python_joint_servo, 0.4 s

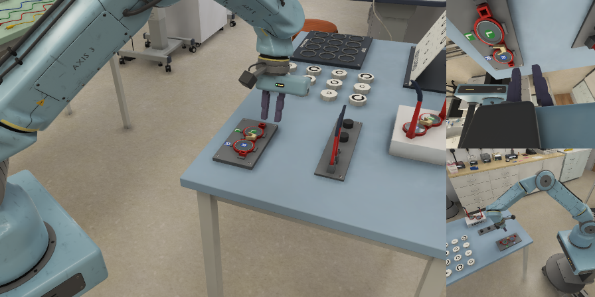R joints 24 47 26 83 -51 83 -37, 598 -110 91, -25 -10 -96, 39 -92 0, 18. Torso joints 490. Base. Camera 35 -595 534, 54 61 -58, 73 -69 -4
arm.servo_j([0.415, 0.825, 0.447, 1.446, -0.891, 1.457, -0.647])
arm.gripper.move(0.018)
torso.move(0.490)
base.move(0.000, 0.000, 0.000)

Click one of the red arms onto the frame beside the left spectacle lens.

arm.servo_j([0.605, 0.807, 0.493, 1.290, -0.859, 1.473, -0.888])
